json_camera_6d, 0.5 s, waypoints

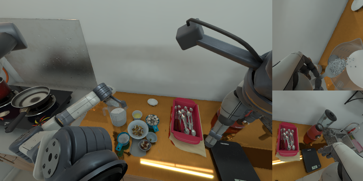R 186 71 232, 0 76 64, 80 -39 46, 96, tips 15 -12 123, 21 106 124, 4 106 125, -13 107 122, -28 104 102. L -174 55 665, -43 56 71, -32 65 -69, 0, tips 18 -36 107, 19 -54 108, 7 -45 64, -10 -42 57, -21 -41 52. Camera 650, 0 -77 -64
{"right": {"position": [0.186, 0.071, 0.232], "rotation": [-0.597, -0.517, 0.614, 0.802, -0.385, 0.456], "gripper": 0.096, "thumb": [0.015, -0.012, 0.123], "index": [0.021, 0.106, 0.124], "middle": [0.004, 0.106, 0.125], "ring": [-0.013, 0.107, 0.122], "little": [-0.028, 0.104, 0.102]}, "left": {"position": [-0.174, 0.055, 0.665], "rotation": [0.847, 0.523, 0.098, -0.319, 0.646, -0.694], "gripper": 0.000, "thumb": [0.018, -0.036, 0.107], "index": [0.019, -0.054, 0.108], "middle": [0.007, -0.045, 0.064], "ring": [-0.010, -0.042, 0.057], "little": [-0.021, -0.041, 0.052]}}

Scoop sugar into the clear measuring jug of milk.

{"right": {"position": [0.186, 0.071, 0.232], "rotation": [-0.597, -0.517, 0.614, 0.802, -0.385, 0.456], "gripper": 0.096, "thumb": [0.015, -0.012, 0.123], "index": [0.021, 0.106, 0.124], "middle": [0.004, 0.106, 0.125], "ring": [-0.013, 0.107, 0.122], "little": [-0.028, 0.104, 0.102]}, "left": {"position": [-0.164, 0.050, 0.657], "rotation": [0.644, 0.692, 0.326, -0.342, 0.641, -0.687], "gripper": 0.000, "thumb": [0.018, -0.040, 0.104], "index": [0.020, -0.051, 0.105], "middle": [0.007, -0.045, 0.064], "ring": [-0.010, -0.042, 0.057], "little": [-0.021, -0.041, 0.052]}}
